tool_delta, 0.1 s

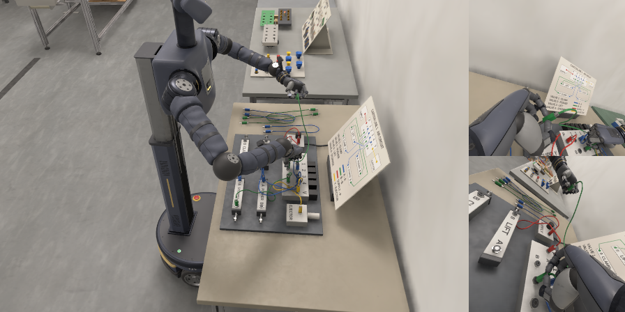R 190 1173 1273, 9 100 4, 43 -7 90, 0, tips 18 36 105, 18 57 108, 7 45 63, -10 42 56, -22 42 51. L 253 1046 1580, -8 34 -94, -100 -1 8, 2, tips 18 -34 106, 19 -57 108, 6 -45 63, -10 -43 56, -22 -42 51. Base. Camera 1250, -3 66 75, 100 4 0

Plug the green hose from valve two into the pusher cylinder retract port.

R501498505500500500501t500506498i501493496m500500500r500499500l501499500 L500499500500500500498t500493496i501508496m500500500r500500500l501500501 B500500500
